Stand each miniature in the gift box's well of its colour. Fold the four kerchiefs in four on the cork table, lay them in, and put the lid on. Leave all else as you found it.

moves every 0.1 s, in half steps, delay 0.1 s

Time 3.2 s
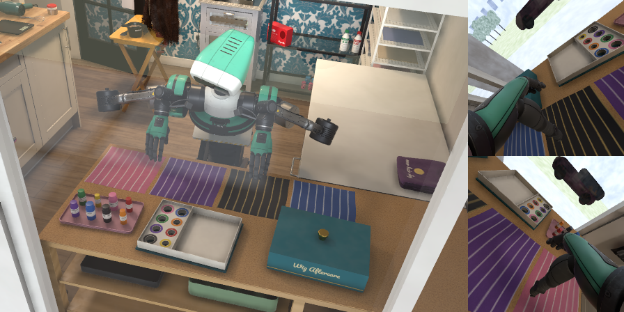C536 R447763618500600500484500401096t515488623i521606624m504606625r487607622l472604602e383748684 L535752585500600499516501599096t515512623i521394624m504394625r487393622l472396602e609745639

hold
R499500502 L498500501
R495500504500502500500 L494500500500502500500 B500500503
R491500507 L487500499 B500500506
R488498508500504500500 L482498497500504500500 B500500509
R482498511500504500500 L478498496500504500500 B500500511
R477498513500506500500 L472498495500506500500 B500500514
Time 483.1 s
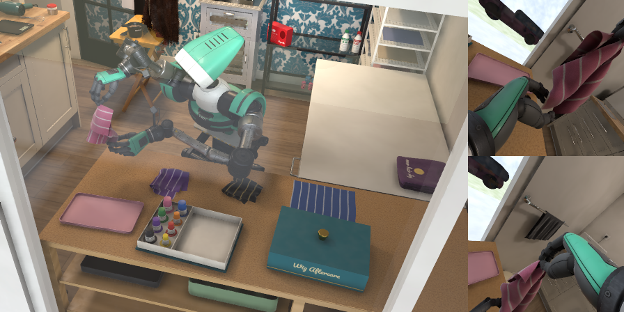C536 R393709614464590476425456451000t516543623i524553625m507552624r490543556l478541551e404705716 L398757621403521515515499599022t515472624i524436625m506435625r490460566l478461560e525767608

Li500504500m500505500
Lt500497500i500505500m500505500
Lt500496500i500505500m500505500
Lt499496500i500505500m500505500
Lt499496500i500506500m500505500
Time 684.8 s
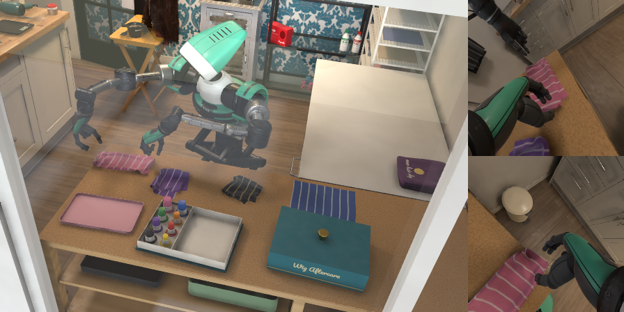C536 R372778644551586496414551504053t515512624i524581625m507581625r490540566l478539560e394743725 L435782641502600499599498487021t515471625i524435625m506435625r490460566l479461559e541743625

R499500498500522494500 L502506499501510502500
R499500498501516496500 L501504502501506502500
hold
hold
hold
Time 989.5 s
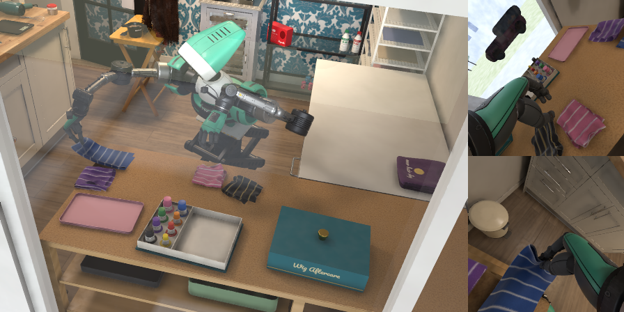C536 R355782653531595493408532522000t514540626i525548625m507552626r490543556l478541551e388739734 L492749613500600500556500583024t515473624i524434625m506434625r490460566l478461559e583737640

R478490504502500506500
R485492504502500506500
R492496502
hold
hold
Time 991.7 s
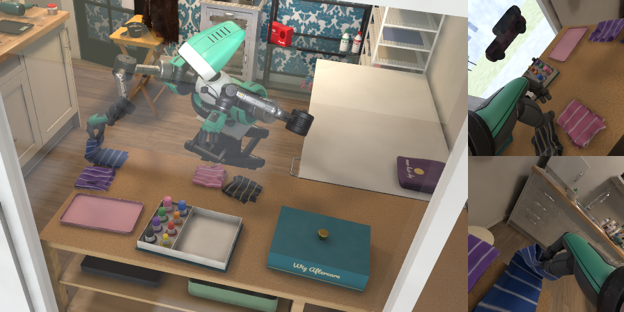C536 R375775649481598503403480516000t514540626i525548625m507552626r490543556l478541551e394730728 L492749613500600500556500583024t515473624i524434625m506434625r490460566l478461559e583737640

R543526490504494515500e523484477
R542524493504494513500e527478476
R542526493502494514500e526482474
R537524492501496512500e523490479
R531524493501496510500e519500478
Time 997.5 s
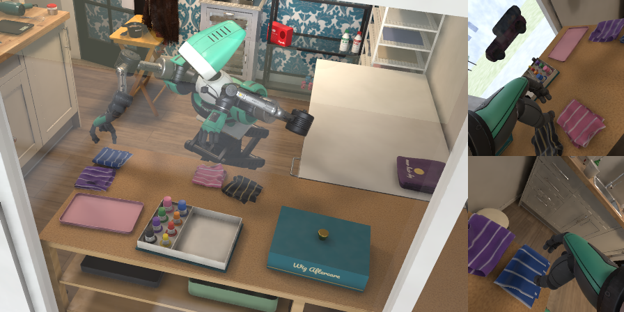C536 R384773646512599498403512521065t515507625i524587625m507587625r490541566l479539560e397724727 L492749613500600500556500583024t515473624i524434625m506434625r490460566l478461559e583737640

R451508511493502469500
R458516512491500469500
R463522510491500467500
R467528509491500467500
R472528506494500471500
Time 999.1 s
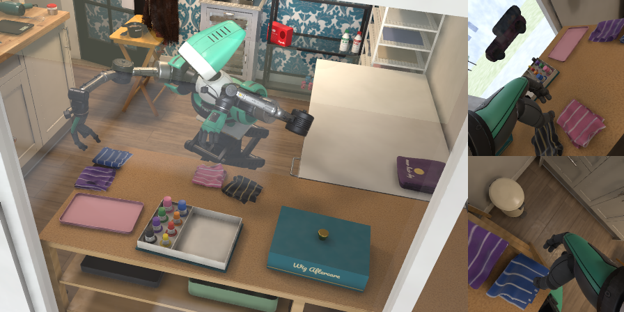C536 R368781649558581487421559518068t515505625i524588625m507588625r490541566l479539560e389737732 L492749613500600500556500583024t515473624i524434625m506434625r490460566l478461559e583737640

R507532494498502492500
R507536494498502492500e498512499
R509534493498502492500
R513534494497500490500
R517530495497500488500
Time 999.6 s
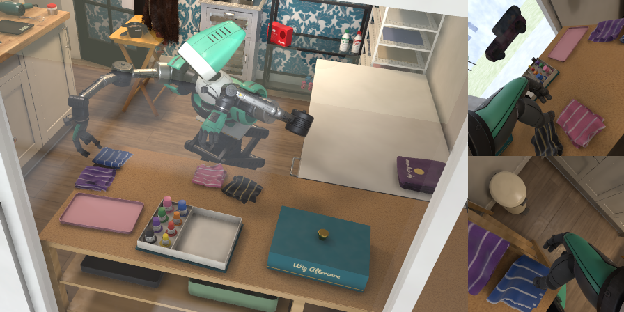C536 R370789647562577485425564519068t515505625i524588625m507588625r490541566l479539560e389740731 L492749613500600500556500583024t515473624i524434625m506434625r490460566l478461559e583738640

R524524496497500490500
R528516494498500492500
R529508494
R528500494
R522496496
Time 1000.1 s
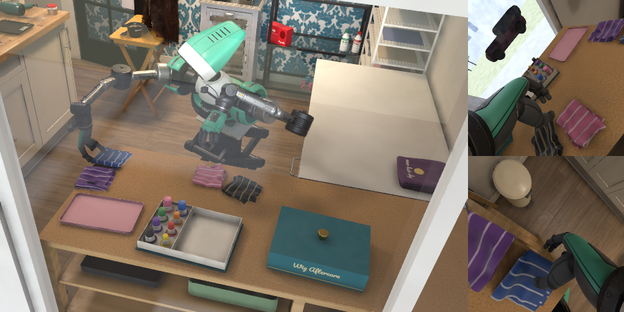C536 R376794646567572484430569517068t515505625i524588625m507588625r490541566l479539560e388743732 L492749613500600500556500583024t515473624i524434625m506434625r490460566l478461559e583738640

R516496498
R508494498
R504490499501500502500
R504484499501500504500
R504480501502500506500
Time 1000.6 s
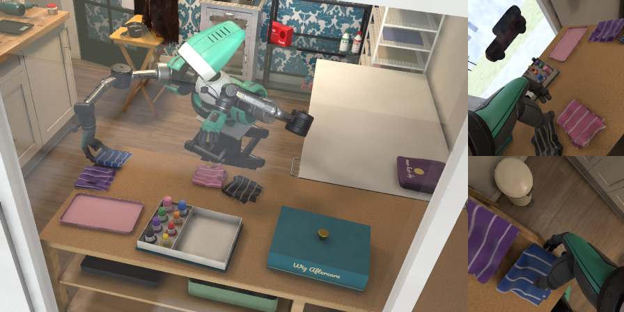C536 R380793645567572483430569518068t515505625i524588625m507588625r490541566l479539560e388743732 L492749613500600500556500583024t515473624i524434625m506434625r490460566l478461559e583738640

R504478501502500508500
R504478499502500508500
R506480498503500510500
R506482498503500512500
R506488500503500512500
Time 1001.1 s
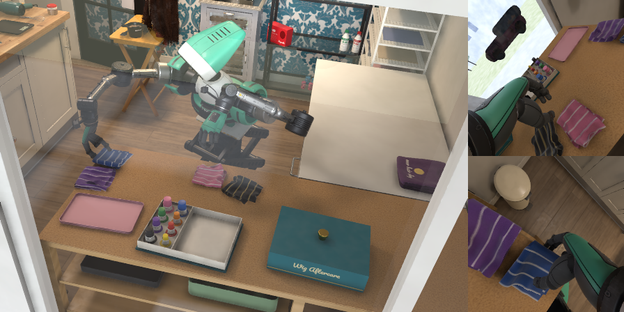C536 R380789645562577485426564519068t515505625i524588625m507588625r490541566l479539560e389740732 L492749613500600500556500583024t515473624i524434625m506434625r490460566l478461559e583738640

R506492500502500508500
R504496499502500506500
hold
R500498500
hold
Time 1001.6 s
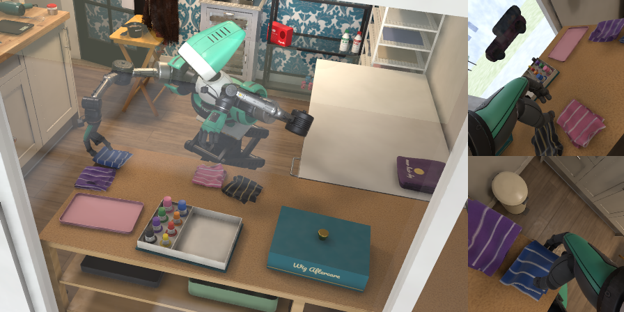C536 R381787645557581486421558520068t515505625i524588625m507588625r490541566l479539560e389738731 L492749613500600500556500583024t515473624i524434625m506434625r490460566l478461559e583738640

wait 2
R501502502501500504500t500502500i500497500m500497500e501494504
R500504500503500510500t500508500i500491500m500492500e504488501
R500504500501500512500t500511500i500488500m500488500
R500504500501500512500t500511500i500488500m500488500
R499504502504500513500t500510500i500488500m500488500
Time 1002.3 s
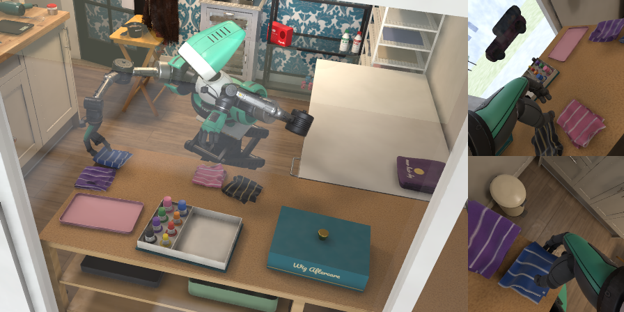C536 R381788645553584487419554520053t515512625i524580625m506581626r490541566l479539560e390736731 L492749613500600500556500583024t515473624i524434625m506434625r490460566l478461559e583737640

R498504501504500513500t500510500i500488500m500487500
R500504500504500513500t500510500i500489500m500488500
R498504501503500512500t500511500i500495500m500494500
R499504502503500512500t500501499m500498499
R498504501504500513500t500507498i499495499m500495498r500500499l500500499
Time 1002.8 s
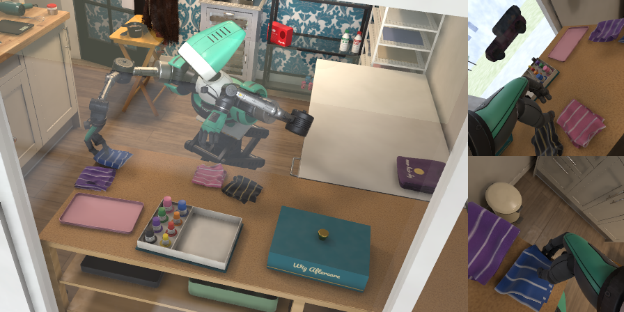C536 R380789645543590489413544522020t515527625i524563625m506562626r490541566l479539560e390735731 L492749613500600500556500583024t515473624i524434625m506434625r490460566l478461559e583737640

R498502501504500513500t500503500i500498500m500499500r500499500l500501500
R498502501504500513500t500506499i500498499m500498499l500500499
R499504502503500512500t501511497i499495498m499495498r500500497l500500498
R499504502503500512500t500499500i500501500m500501500r500500501l500499500
R498502501501500512500t500501500i500499500m500500501r500501500l501500500
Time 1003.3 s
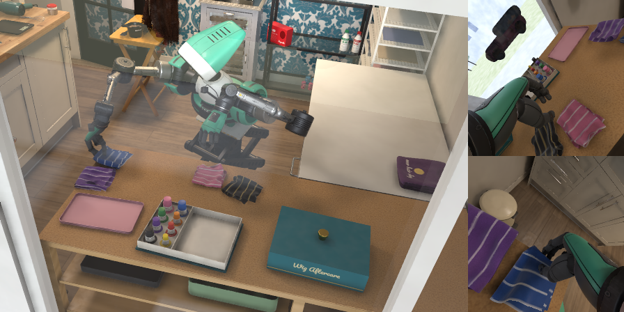C536 R379790645533594492409534523008t516535623i523559624m506559624r490540565l479539559e391734730 L492749613500600500556500583024t515473624i524434625m506434625r490460566l478461559e583737640

R498502501502500514500t500503499i500499500m500499500r500501498l500501498
R498502501504500513500t500507498i499496499m500496499r500500497l501500497
R496502501504500513500t500505499m500497499r500500497l501500497
R496500501503500512500t500500501i500499500m500499500r500500497l501501498
R498500501503500512500t500498501i501501501m500501501l500500498
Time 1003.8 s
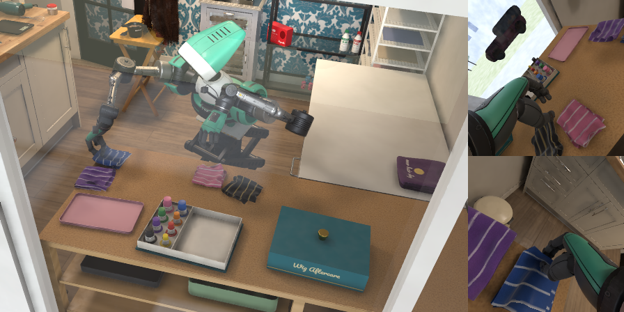C536 R378791645522597494406523524001t516540622i523556624m506556624r490540562l479539556e392733728 L492749613500600500556500583024t515473624i524434625m506434625r490460566l478461559e583737640

Rt500497501r500501498l500501498
R501500502501500504500l500501499
R499500502t500497501r499501500l500500501
Rr499500502
Rl500499502
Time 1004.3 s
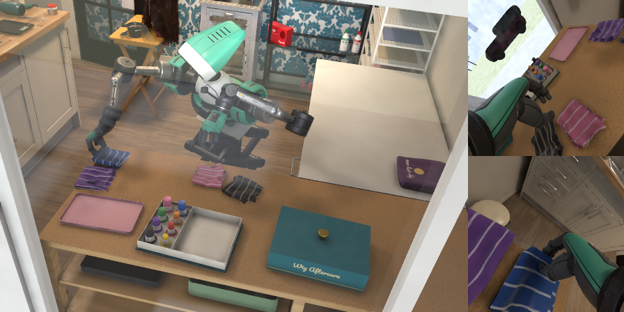C536 R378791646517598496405517524005t515537623i524558625m506557625r490541560l479540554e393733728 L492749613500600500556500583024t515473624i524434625m506434625r490460566l478461559e583737640

Rr500499503l500500502
Rt500499500l500500502
Rt500504499i500498500m500498500
R502500499t501511496i499494498m500495498r500501499l501500500
R504500499t502519493i498491497m499492496r500500497l501501498
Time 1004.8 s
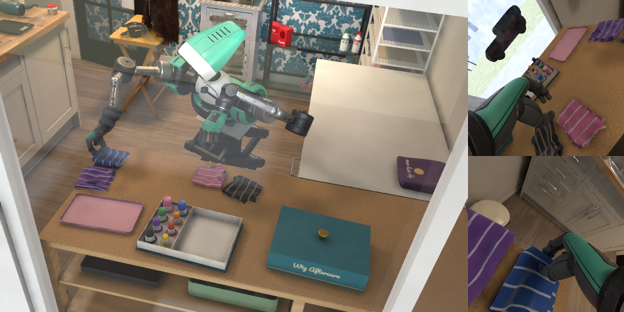C536 R377792646517598496405517524006t515536624i524557625m506557625r490540563l478540557e393733728 L492749613500600500556500583024t515473624i524434625m506434625r490460566l478461559e583737640

Rt502517493i498491497m499492496r500500497
R504500501r500500497l500500498
Rr500501497l500500498
R502500499t502517493l500500498
R502500499m500492496r500501497l500501498
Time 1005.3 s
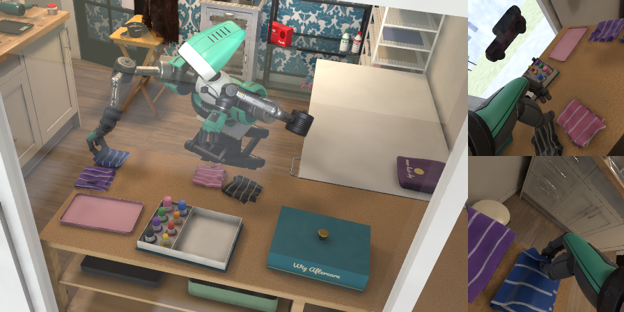C536 R378792646517598496405517524000t515540622i523555625m505554623r490541559l478540554e393733727 L492749613500600500556500583024t515473624i524434625m506434625r490460566l478461559e583737640

R502500499i499491496l500501498
Rr500501498l500501498
Rr500501499
Rm500492497
hold
hold
